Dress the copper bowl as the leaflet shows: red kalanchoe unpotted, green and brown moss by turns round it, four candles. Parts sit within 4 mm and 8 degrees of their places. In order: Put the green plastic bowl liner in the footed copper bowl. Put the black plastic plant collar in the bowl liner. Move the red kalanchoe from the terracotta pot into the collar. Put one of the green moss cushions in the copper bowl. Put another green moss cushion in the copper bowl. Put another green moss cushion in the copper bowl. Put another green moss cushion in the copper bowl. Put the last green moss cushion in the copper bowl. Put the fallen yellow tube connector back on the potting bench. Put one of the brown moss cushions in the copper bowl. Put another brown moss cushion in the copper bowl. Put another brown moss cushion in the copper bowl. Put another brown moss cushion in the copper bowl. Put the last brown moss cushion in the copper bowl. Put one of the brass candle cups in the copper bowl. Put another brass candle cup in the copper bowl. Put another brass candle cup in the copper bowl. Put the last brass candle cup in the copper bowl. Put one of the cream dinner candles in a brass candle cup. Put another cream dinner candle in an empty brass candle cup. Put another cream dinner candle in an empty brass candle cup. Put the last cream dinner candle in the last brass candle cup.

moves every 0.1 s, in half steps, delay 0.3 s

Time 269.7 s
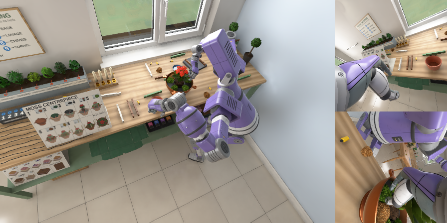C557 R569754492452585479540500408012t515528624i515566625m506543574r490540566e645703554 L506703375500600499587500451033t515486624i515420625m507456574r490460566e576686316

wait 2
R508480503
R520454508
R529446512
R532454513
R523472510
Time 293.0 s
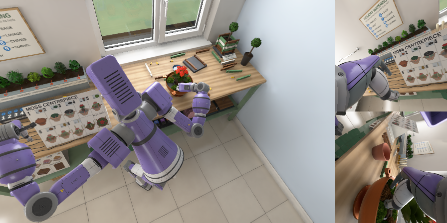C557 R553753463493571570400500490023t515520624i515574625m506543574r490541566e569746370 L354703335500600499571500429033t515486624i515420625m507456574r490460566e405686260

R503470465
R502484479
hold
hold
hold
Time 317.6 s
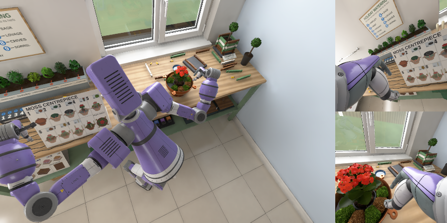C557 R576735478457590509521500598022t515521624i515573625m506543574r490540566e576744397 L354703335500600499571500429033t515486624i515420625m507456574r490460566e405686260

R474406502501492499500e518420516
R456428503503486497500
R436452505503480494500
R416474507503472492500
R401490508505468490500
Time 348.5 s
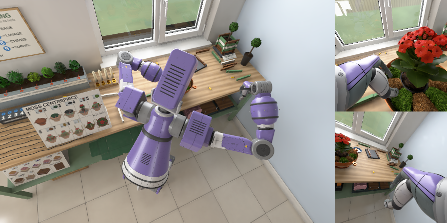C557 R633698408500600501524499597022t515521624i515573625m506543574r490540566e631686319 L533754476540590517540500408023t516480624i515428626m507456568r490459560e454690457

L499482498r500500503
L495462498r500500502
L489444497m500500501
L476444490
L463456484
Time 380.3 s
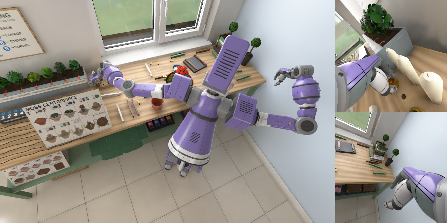C557 R701698441500600501524499597022t515521624i515573625m506543574r490540566e699686352 L388775481500600500599500515018t515471624i524439626m506437625r490460563e462720427

L500474500t501490497
L502452499r500499498
L509444495500504500500t501489497r500499498
L517448489500508500500
L539452476500518500500t501488497i499506498m500505498r500499499
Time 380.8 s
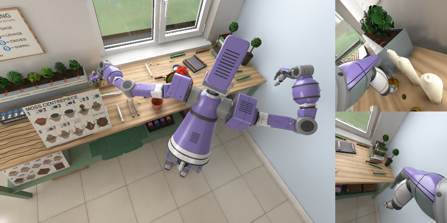C557 R701698441500600501524499597022t515521624i515573625m506543574r490540566e699686352 L388773481500600500599500515017t515471624i524439626m506438625r490459558e462719427

L561458462500526500500r500499499
L574458452500532500500e506518399
L580460451499536498500i498507498
L584462449499536498500
L584462449499536498500
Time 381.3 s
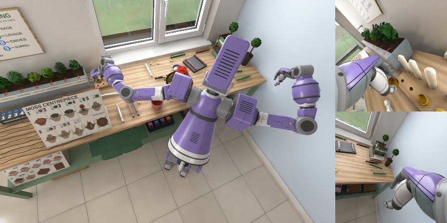C557 R701698441500600501524499597022t515521624i515573625m506543574r490540566e699686352 L396759476499600501600501503017t514470624i524439626m507437625r490457556e462721413

L583462452498536496500
L581464453498536496500e528506430
L581464453499536498500e530502431
L583464452499538498500
L583464452500538496500
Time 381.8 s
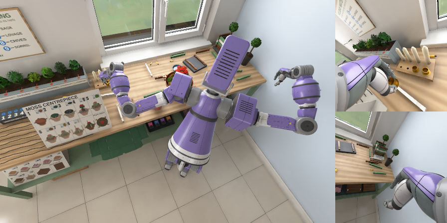C557 R701698441501600501524499597022t515521624i515573625m506543574r490540566e699686352 L418748463499600500595501470017t514470624i524439626m507437625r490457556e467726388

L582462450500536496500
L583462452498536496500
L583464452498536496500
L583464452501538497500
L583462452501538497500
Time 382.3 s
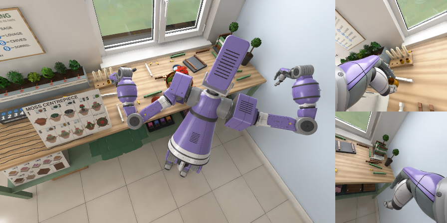C557 R701698441501600501524499597022t515521624i515573625m506543574r490540566e699686352 L440737449499600501580502440017t514470624i524439626m507437625r490457556e477727371

L583462452498538496500e540480448
L583462452498538496500e541474450
L581462453501536497500
L583462452501536497500
L581462453500536496500
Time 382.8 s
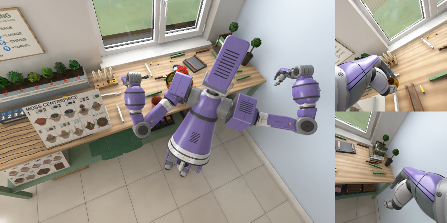C557 R701698441501600501524499597022t515521624i515573625m506543574r490540566e699686352 L463727436498600500555501416017t514470624i524439626m507437625r490457556e487726359

L580462454500536496500
L567468461500530496500e515492490
L548478471498522496500
L526486486500514496500
hold
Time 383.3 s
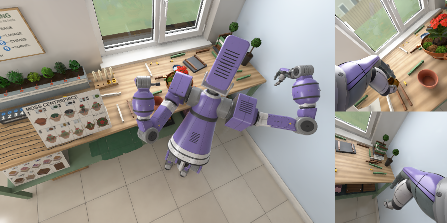C557 R701698441500600501524499597022t515521624i515573625m506543574r490540566e699686352 L485717423498600500525501403017t514470624i524439626m507437625r490457556e497724350

L500498500501502497500
L500500500
B500500501
B498500507
Lt503489498m499505499 B495500520
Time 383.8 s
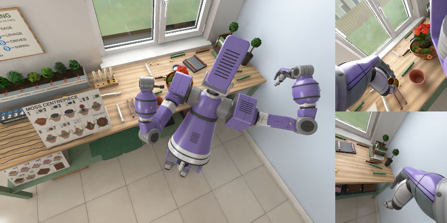C557 R701698441500600501524499597022t515521624i515573625m506543574r490540566e699686352 L492714419499600500514500401017t514470624i524439626m507437625r490457556e498723350

B492500534
B489501547
B486501558
Lt501488496m500504498 B484501567
B483500571
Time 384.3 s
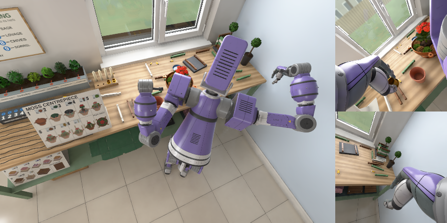C557 R696698447500600501518499598022t515521624i515573625m506543574r490540566e700686358 L489714413500600500520500402017t515471625i524439626m506438625r490457556e499723344

B482500572
B482500572
B484500567
Lt500489497 B485500561
B488501552
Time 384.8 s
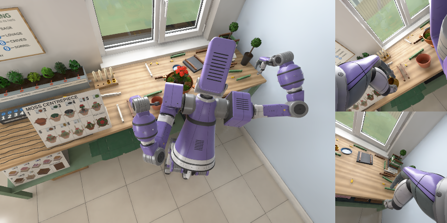C557 R673698466500600500493500600022t515521624i515573625m506543574r490540566e698685381 L480714382500600500543500410017t515470624i524439626m506438625r490457556e507723317

B491501540
B494500526
B497500512
hold
hold
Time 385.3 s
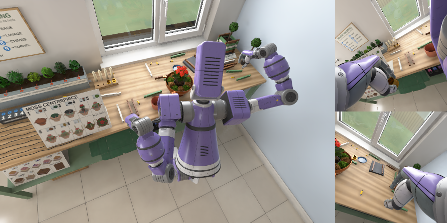C557 R649698478500600501472499596022t515521624i515573625m506543574r490540566e692685400 L479714354500600500562501421017t514470624i524439626m506437625r490457556e519723297

hold
hold
hold
L494506510508500492500
L485512521519502483500
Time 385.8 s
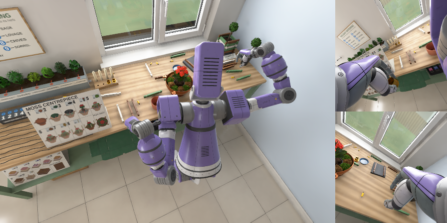C557 R647698479500600501470499595022t515521624i515573625m506543574r490540566e691686402 L479714352500600500563500423017t514470624i524439626m506437625r490457556e520723296

L481516529525504479500
L481518531529504477500
L481520535529504475500
L482520539527504475500
L484524547527506475500
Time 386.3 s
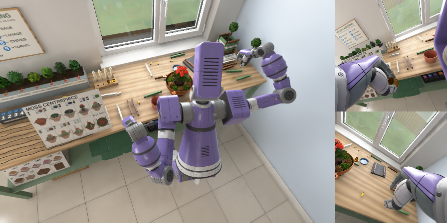C557 R646698479500600501470499595022t515521624i515573625m506543574r490540566e691686402 L476716357512598514562504422017t514470624i524439626m506437625r490457556e517726297

L488526556527508475500
L494528564525510475500e467546529
L497528570523510475500
L501528578523512475500
L505524582523516477500
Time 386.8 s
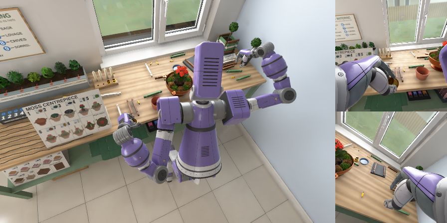C557 R646698479500600501470499595022t515521624i515573625m506543574r490540566e691686402 L473722371537585537559509420017t514470624i524439626m506437625r490457556e510736301

L512520593523518477500
L518516599521520477500
L528510603519522479500
L532504603519522481500
L538496600517524485500
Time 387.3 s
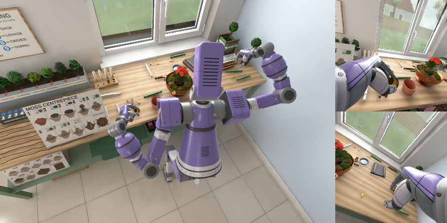C557 R646698479500600501470499595022t515521624i515573625m506543574r490540566e691686402 L476728394562564545549514414017t514470624i524439626m506437625r490457556e500747310

L546492602515526487500
L550486598514524491500
L554482594512524492500
L560478592512526492500
L565474587510526496500
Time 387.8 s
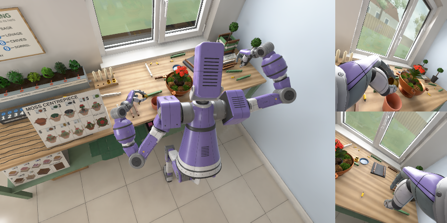C557 R646698479500600501470499595022t515521624i515573625m506543574r490540566e691686402 L487727422581546536530521407017t514470624i524439626m506437625r490457556e483753325

L573470581510526500500
L577466575510526500500
L583464571510528502500
L584466565510526506500
L578470551510522508500e462446601
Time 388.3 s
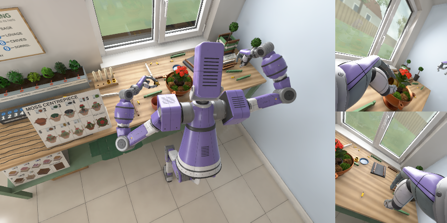C557 R646698479500600501470499595022t515521624i515573625m506543574r490540566e691686402 L505720445590540518506529405017t514470624i524439626m506437625r490457556e463749347

L574472541508520510500e480462599
L577474537508520512500e506488612
L585474535507522514500e531512627
L595474534509524518500e543508636
L603480530509524522500
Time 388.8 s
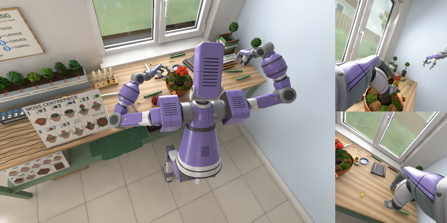C557 R647698479500600501470499595022t515521624i515573625m506543574r490540566e691685402 L526713459588547499481535408017t514470624i524439626m506437625r490457556e450735375

L601486522511522526500
L598494514511520528500
L594502508511520530500
L588510505513518533500t500490497i499508497
L578520505513514535500
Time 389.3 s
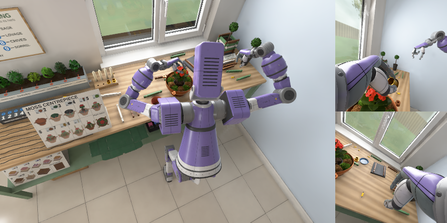C557 R647698479500600501470499595022t515521624i515573625m506543574r490540566e691685402 L552709466576564485454535418017t514470624i524439626m506437625r490457556e461734410

L568530503513512535500
L558536500513510533500
L552544500513508535500t503488497i499506498
L542552504513508535500
L530560507515506535500
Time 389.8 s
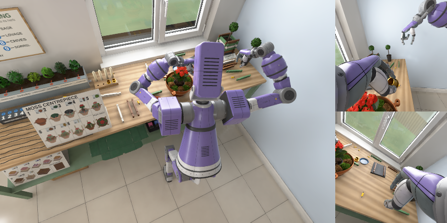C557 R647698479500600501470499595022t515521624i515573625m506543574r490540566e691685402 L572715468549585483433525430017t512471624i524440625m506438625r490457556e476725431

L522568509515504537500
L516570511515502535500
L512568510515502531500
L508556508513500527500
L506540506509500520500
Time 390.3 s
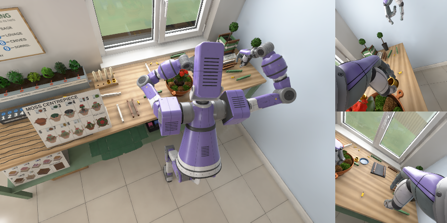C557 R646698479500600501470499595022t515521624i515573625m506543574r490540566e691686402 L580732470517598492424508436017t513471624i524440625m506438625r490457556e487721440

L502520502
hold
hold
hold
L506510500
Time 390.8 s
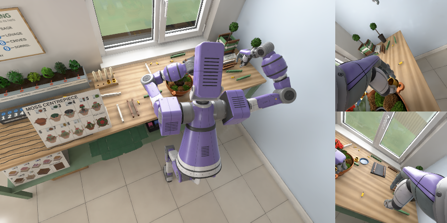C557 R647698479500600501470499595022t515521624i515573625m506543574r490540566e691686402 L581743472500600500423500437017t514471624i524440625m506437625r490457556e493720442

L510518498
L508520498
L504514498
L502508500
hold
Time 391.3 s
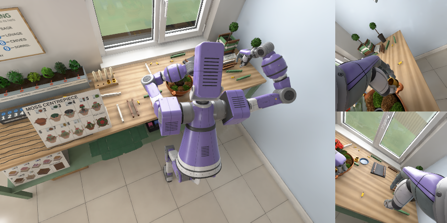C557 R647698479500600501470499595022t515521624i515573625m506543574r490540566e691686402 L582746472500600500423500437017t514471624i524440625m506437625r490457556e493722442

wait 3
L500500498
Lt503489497
hold
L500502500
L500506500
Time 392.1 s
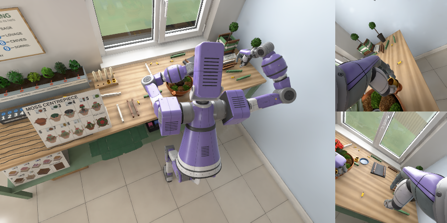C557 R647698479500600501470499595022t515521624i515573625m506543574r490540566e691686402 L582747471500600500423500437017t514471624i524440625m506437625r490457556e494723442

L500510500
L500512500
L500512500
L498510500e494498498
L500510500
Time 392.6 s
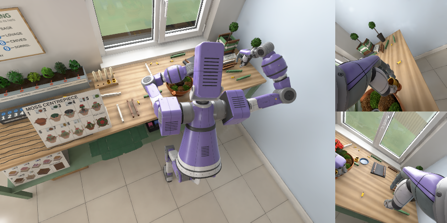C557 R647698479500600501470499595022t515521624i515573625m506543574r490540566e691686402 L582749471500600500423500437017t515471624i524440625m506438625r490457556e493724442

L500510500
L500512500
L500510500
L500500500
L500498500
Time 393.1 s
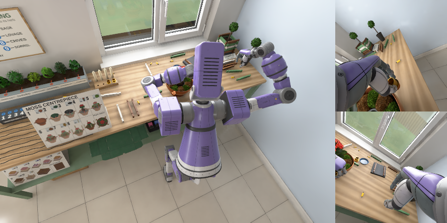C557 R647698479500600501470499595022t515521624i515573625m506543574r490540566e691686402 L582752471500600500423500437017t515471624i524440625m506438625r490457556e493725441

hold
Lt501488498
hold
hold
Lt501491498i499505499m500503499
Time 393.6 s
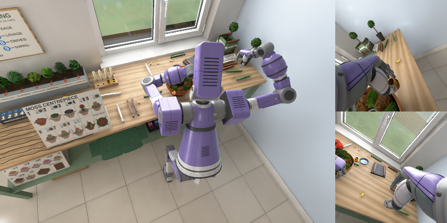C557 R647698479500600501470499595022t515521624i515573625m506543574r490540566e691686402 L582752471500600500423500437017t515471624i524440625m506438625r490457556e493725441

Lt500497499i499502500m500501500
Lt500501500i500499500m500499500
Lt500501500
Lt500502500i500498500m500498500
Lt500502500i500498500m500498500
Lt500505500i500494500m500495500r500500501
Lt501508500i500488500m500490500r500501505
hold
Lr500501505
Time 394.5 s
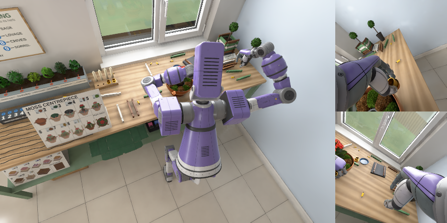C557 R647698479500600501470499595022t515521624i515573625m506543574r490540566e691686402 L582752471500600500423500437022t514474625i524438626m506435625r490457556e493725441

Lt500501500r500501505
Lr500501505
Lr500501504
hold
hold
